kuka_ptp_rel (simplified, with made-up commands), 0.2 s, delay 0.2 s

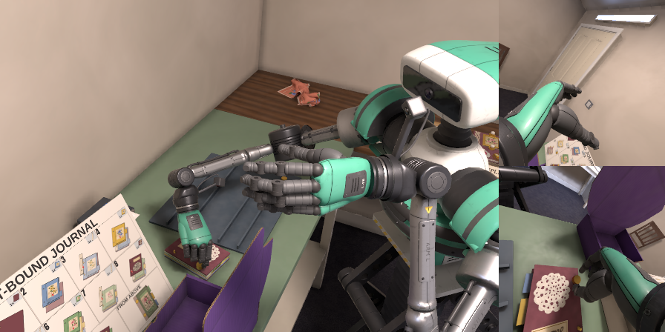R joints 54 38 -48 68 93 -84 -84, 517 -200 55, 1 1 -100, -18 98 1, 15, tips 15 26 124, 15 68 126, 6 44 74, -10 40 66, -22 39 60. L joints 59 30 -7 131 24 -84 99, 500 179 610, 73 -67 -11, -68 -70 -22, 96, tips 15 12 123, 21 -106 124, 4 -106 125, -13 -107 122, -28 -104 102. Torso joints 292. Base. Camera 708 705 979, -27 -79 -56, -96 28 6

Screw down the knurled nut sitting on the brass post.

R: PTP_REL {A1 0.79, A2 -1.04, A3 -0.49, A4 -1.59, A5 -0.51, A6 -1.57, A7 -3.47}
R: GRIP(15.2)
L: PTP_REL {A1 0.06, A2 -0.03, A3 -0.09, A4 0.00, A5 -0.06, A6 -0.04, A7 0.03}
